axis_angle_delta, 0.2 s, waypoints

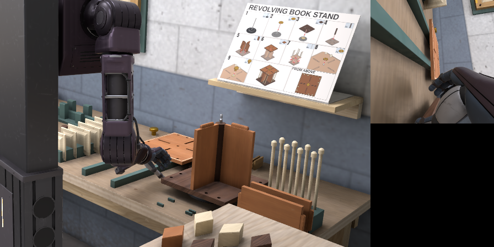R 375 9 50, 62 -27 -73, 60 77 23, 49, tips 13 9 105, 18 70 106, 3 71 105, -11 71 102, -23 73 92. Base. Camera -686 -1316 696, 63 73 -27, 77 -64 6

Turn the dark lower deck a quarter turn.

position: -1.4 -2.1 0.1; rotation: 0.86 0.49 -0.14 3.7; gripper: 5.0; thumb: 0.0 -0.1 0.0; index: 0.0 0.0 0.0; middle: 0.0 0.0 0.0; ring: 0.0 0.0 0.0; little: 0.0 0.0 0.0
base: 0.0 0.0 0.0
